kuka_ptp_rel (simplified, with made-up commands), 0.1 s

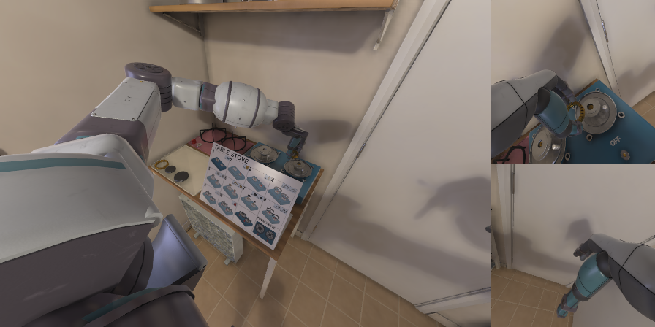R joints 87 64 -81 115 -126 68 -124, 673 -287 245, 0 0 -100, 100 0 0, 119, tips 21 -14 152, 30 130 154, 6 130 154. L joints 105 63 -111 105 57 -51 59, 715 342 189, 0 0 -100, -100 -2 0, 51, tips 22 -23 153, 30 -93 155, 5 -95 155. Torso joints 561. Base. Head 45 42. Camera 98 59 688, 53 53 -67, 71 -71 0

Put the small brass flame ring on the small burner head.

R: PTP_REL {A1 -0.23, A2 -0.05, A3 -0.15, A4 -0.04, A5 -0.08, A6 -0.08, A7 0.07}
L: PTP_REL {A1 -1.24, A2 -1.27, A3 0.12, A4 -1.05, A5 -0.53, A6 0.71, A7 0.59}
L: GRIP(36.1)
SET_torso({t1 1.2})
